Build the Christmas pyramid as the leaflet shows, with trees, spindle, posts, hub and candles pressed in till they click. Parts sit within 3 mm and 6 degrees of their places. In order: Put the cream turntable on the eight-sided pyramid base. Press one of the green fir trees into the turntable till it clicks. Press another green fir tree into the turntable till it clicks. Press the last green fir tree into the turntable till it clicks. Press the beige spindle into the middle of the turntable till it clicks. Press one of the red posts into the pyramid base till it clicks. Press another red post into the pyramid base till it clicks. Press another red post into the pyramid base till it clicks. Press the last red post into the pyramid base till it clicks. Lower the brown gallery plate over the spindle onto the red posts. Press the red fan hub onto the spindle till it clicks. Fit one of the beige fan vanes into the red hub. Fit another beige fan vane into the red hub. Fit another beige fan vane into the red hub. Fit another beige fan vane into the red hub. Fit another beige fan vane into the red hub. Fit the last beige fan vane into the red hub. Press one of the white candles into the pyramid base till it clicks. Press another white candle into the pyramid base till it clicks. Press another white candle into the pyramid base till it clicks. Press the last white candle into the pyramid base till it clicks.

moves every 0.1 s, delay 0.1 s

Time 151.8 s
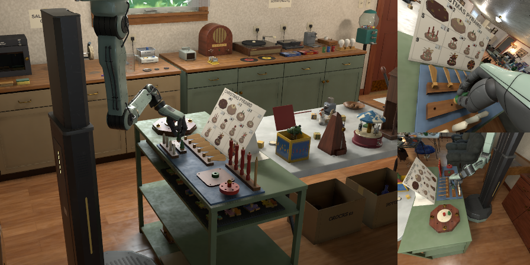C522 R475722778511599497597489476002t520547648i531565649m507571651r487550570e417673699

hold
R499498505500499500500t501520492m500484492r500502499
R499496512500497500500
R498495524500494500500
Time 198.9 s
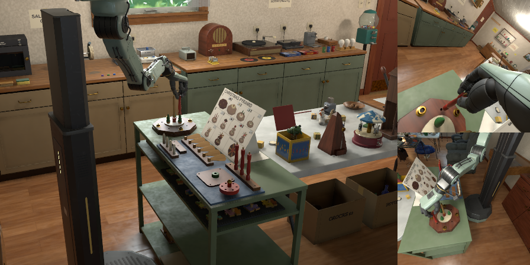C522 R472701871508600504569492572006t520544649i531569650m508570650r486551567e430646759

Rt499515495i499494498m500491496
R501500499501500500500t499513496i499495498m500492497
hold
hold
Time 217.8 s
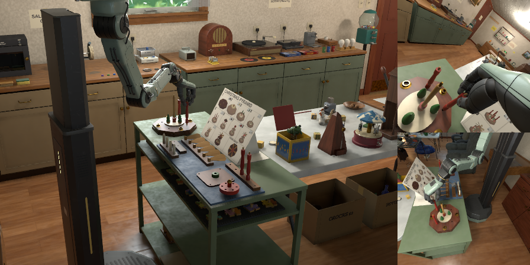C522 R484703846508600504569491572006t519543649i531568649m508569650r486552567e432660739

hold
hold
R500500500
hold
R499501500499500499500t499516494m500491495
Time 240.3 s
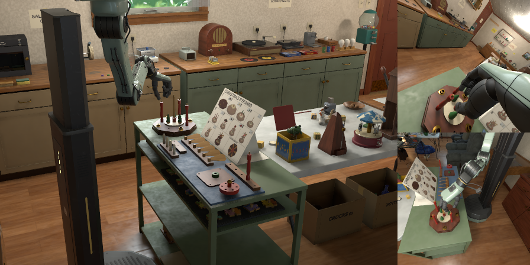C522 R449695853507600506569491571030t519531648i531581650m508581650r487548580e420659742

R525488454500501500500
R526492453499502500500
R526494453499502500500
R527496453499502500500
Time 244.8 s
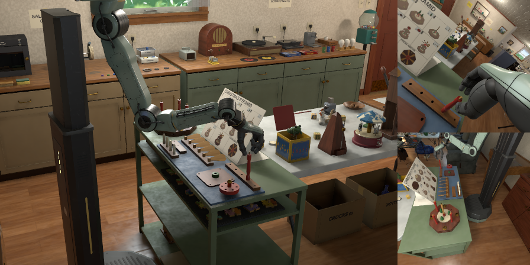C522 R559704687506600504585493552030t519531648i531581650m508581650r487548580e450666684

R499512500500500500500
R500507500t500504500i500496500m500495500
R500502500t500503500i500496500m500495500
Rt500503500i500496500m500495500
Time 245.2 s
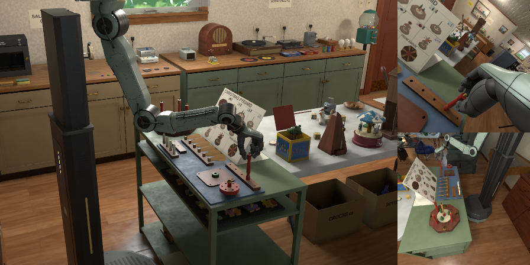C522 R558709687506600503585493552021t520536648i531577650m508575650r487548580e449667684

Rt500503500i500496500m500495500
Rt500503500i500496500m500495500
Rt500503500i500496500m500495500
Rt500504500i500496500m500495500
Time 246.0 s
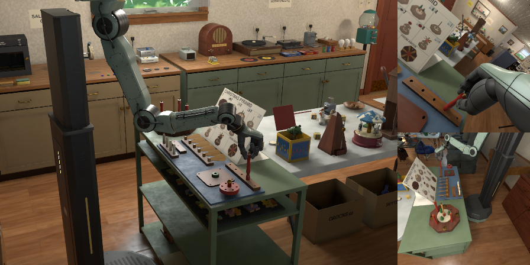C522 R558708687506600503585493552009t520539649i531569650m508566650r487548580e449667684

R500488500t501518494i499493497m500493496
R500485500i498491498r500500496
R500486500m499493497r500500497
R500492500i498491497r500500497
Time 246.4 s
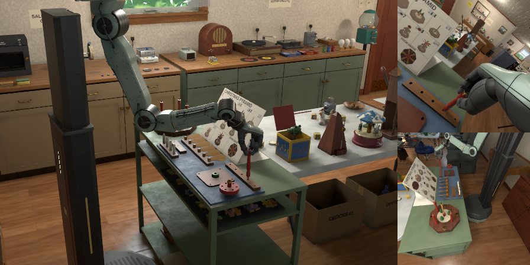C522 R558703687506600503585493552006t520542648i531570650m508565649r487548575e450666684

R500497500r500501497
hold
Rr500501497
R500500501
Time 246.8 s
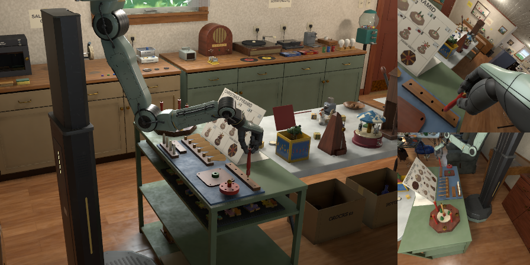C522 R558702687506600503585493552006t520542648i530569650m507565649r487549571e450666684

R497499505r500501497
R493497511
R486497523
R479497534r500502499
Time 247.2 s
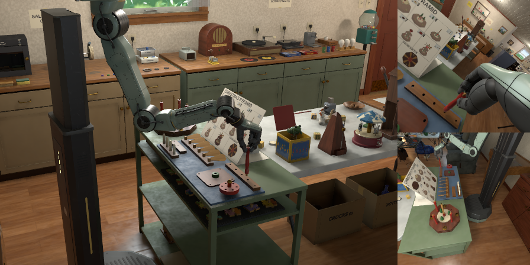C522 R556701690506600503585493552006t520542648i530569650m507565649r487550568e449667685

R473497542
R471497546
R471497547
R471496546501500501500
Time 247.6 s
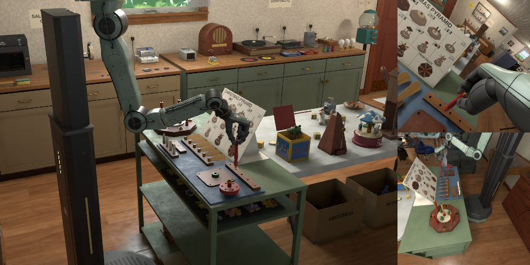C522 R544700709506600503585493552006t520542648i530569650m507565649r487552567e437670690

R471496546
R471496547
R471495547501500500500
R471494546
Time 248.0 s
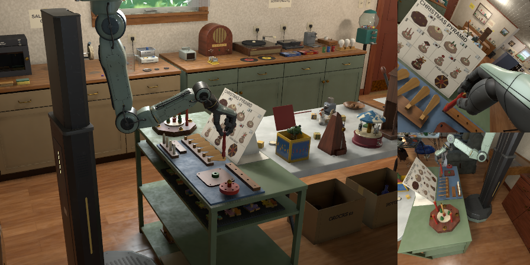C522 R531698729506600503586493551006t520542648i530569650m507565649r487552567e426672694

R472494545
R472494546502499500500
R471494546
R471493546502499501500
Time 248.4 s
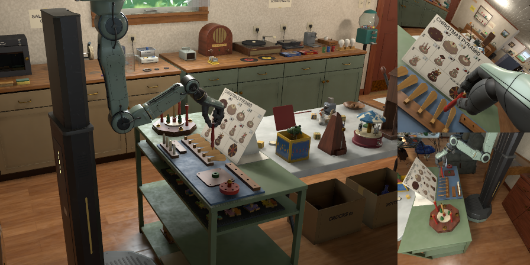C522 R518695749506600504586492551006t520542648i530569650m507565649r487552567e419673694

R471494546502499501500
R471496546
R470499545502499500500
R469502545
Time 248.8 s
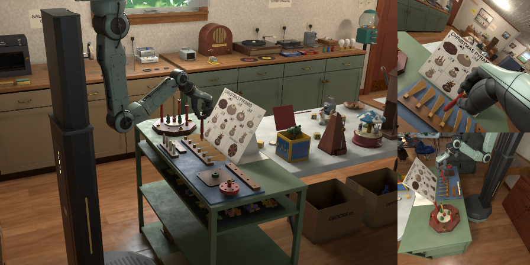C522 R505693769506600506585492552006t520542648i530569650m507565649r487552567e418673695

R469503545t500515495
R469504545
R470505545
R470505545502500501500
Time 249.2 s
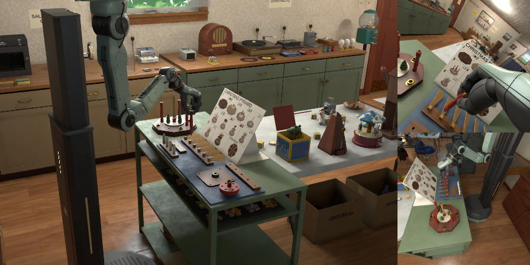C522 R490695789506600507585491552006t520542648i530569650m507565649r487552567e419673698

R470505545
R469506544
R469506545
R470506545
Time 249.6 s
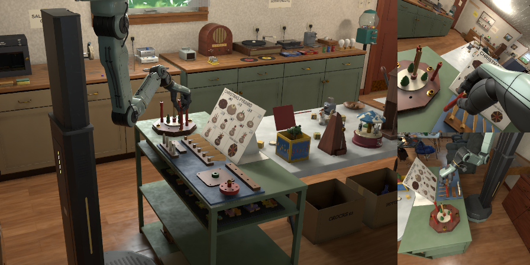C522 R477697809506599508585491552006t520542648i530569650m507565649r487552567e421672707

R470506544
R471506543501500500500
R475505537
R480505528
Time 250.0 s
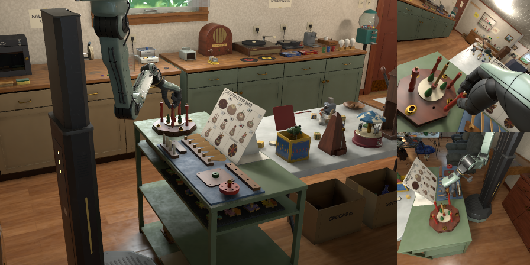C522 R463700828506599508585490551006t520542648i530569650m507565649r487552567e421669720

R489505516
R496506506t500515495i499491497m500495498
hold
hold
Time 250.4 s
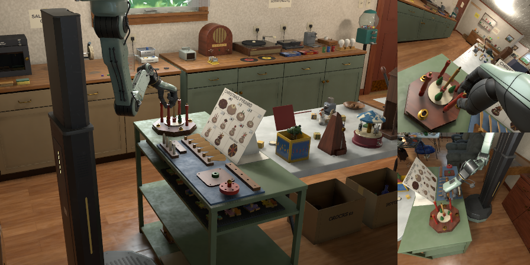C522 R459703834506599508585490551006t519542648i531569650m508565650r487552567e420667726

R500500500
hold
hold
hold
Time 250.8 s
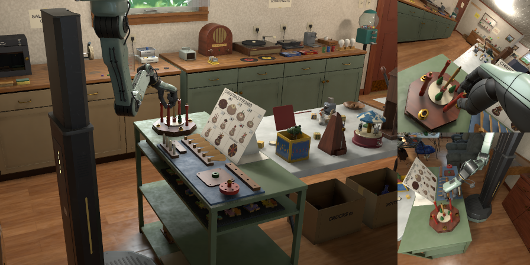C522 R459703834506599509585490552006t519542648i531569650m508565650r487552567e420667726

hold
R500501499
R501503499498500499500
R501503500
hold
R500501500
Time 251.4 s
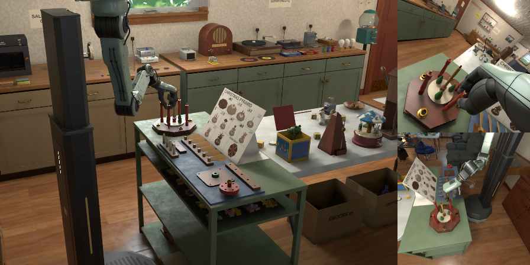C522 R459704833507600507585490552006t519542648i531569650m508565650r487552567e420667727

R500503500
R500505499
R500506499
R500506500
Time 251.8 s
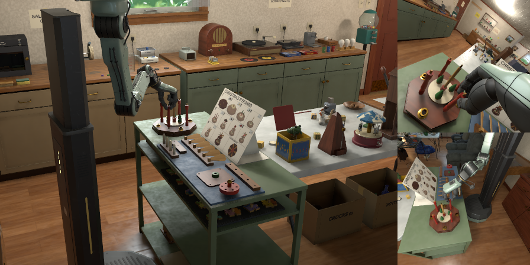C522 R459705834507600507585490552006t519542648i531569650m508565650r487552567e420667726

R500506500
hold
R500501500
hold
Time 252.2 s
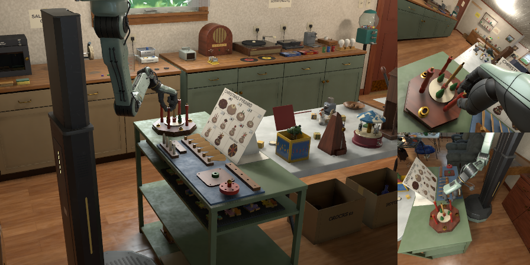C522 R459707834507600507585490552006t519542648i531569650m508565650r487552567e420667726

hold
R500501500499500500500t502520493i497488495m500491496
R500503499t503526490i496485494m499488494
R499505499t503527489
R499507499t503528489i497484493m499488494
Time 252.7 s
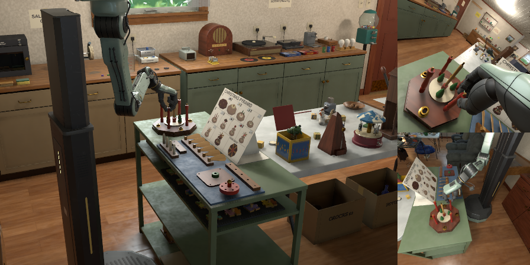C522 R459707834507600506585491552005t519542648i531569650m508565650r487552567e420667726

R499509499i497483493m500490495
R499511498t503525490i497481493m500493497
R499513498
R499514498
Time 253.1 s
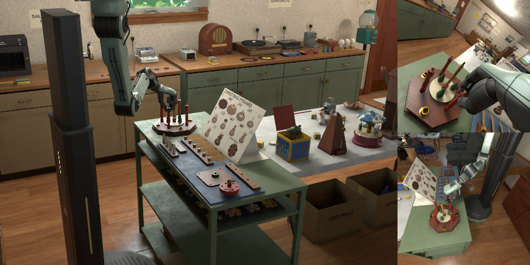C522 R459708834507599507585490552001t520545647i531571650m507561648r487552567e420667726

R500514499i495479491m501497499
R500515499
R500514499t504523491i495483494m500494496
hold
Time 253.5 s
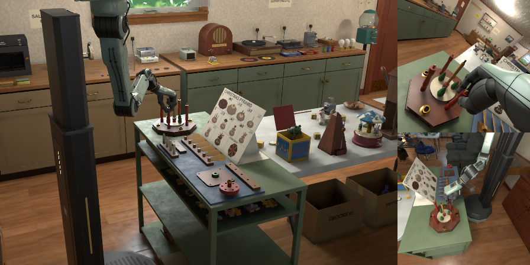C522 R458709833508599507585490552000t519547646i533571650m507557646r487552567e419667725

hold
hold
hold
R500502500
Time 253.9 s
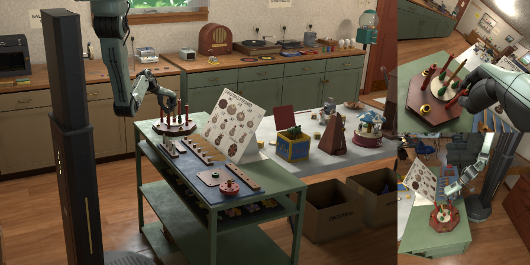C522 R458710833507599507585490552000t519548646i532572651m507556645r487552567e419667725

R500496500t503517493i496486495m500497498
R501495501t501506498i499495498m500499499
Rt500499500i500499500m500500499
Ri500501500m500501500
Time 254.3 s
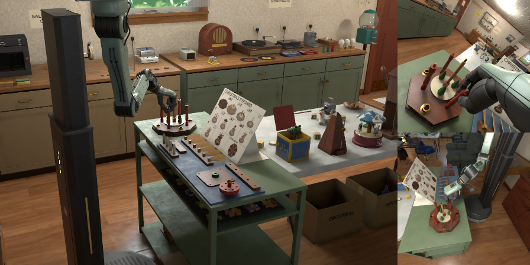C522 R458710833507600506585491552000t519547647i532573651m507557646r487552567e419667725

Rm500501500
Rt499500499i499500499m500501500
Rt499498499i499502499m500504500
Rt500492500i499505499m500513502r500498503
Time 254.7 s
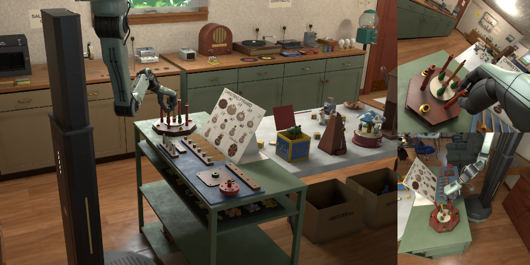C522 R458709833507600506585491552002t520545647i533575651m507558646r487552567e420667725

Rt500486501i499507499m501521503r500497507
Rt500489502i499503499m501525504r500497508
Rt500495502i499500500m501520503r500498508
Rt500500501m500504502
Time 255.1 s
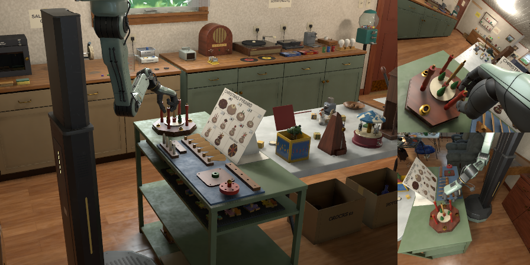C522 R458709833507600506585491552027t519533647i531581650m508577648r487549574e420667725

R500499499m500495500r500500504
R500494499i500499500m500493500
R500487500t500497500i500502500m500499500
R500478500t500494500i500506500m500505500
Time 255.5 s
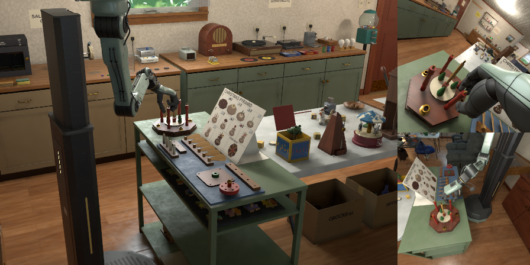C522 R458708833507600506585491552027t519533648i531580650m508580649r487548579e420667725

R502472496t500491500i500509500m500509500
R508471485500499500500t500493500
R514473473500497501500i500504500
R520478462499496502500
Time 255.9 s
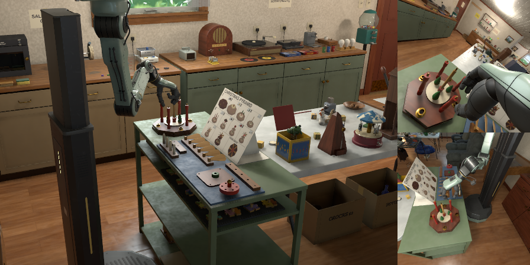C522 R459698832507600507585490552041t519526648i531586650m508586650r487548580e420667725

R524484456498495501500
R525490454499495501500
R525494454499495502500
R526498453498495501500
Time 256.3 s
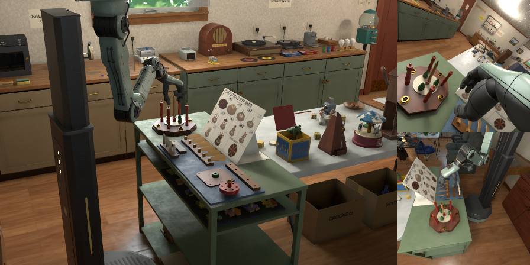C522 R470689812505600506581493558046t519524648i531589650m508589650r487548580e422670713

R526501453498496501500
R526504453499496501500
R525507454499496501500
R524510454498496501500
